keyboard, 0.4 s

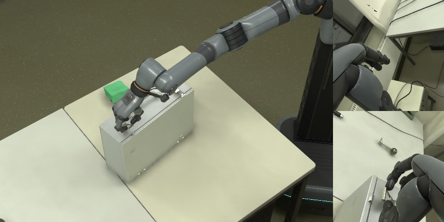R -162 1461 1176, -3 100 2, -84 -2 -54, 8, tips 17 29 107, 25 62 109, 6 43 70, -13 41 62. L 554 1297 1018, 0 100 0, 15 0 99, 96, tips 17 13 122, 29 -106 123, 6 -107 125, -18 -107 121. Camera 1734, -2 76 65, 100 2 0

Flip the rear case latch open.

R> a2 r3 w2 x8 thumb 1 3 -1 index -1 -3 -2 middle 0 0 -1
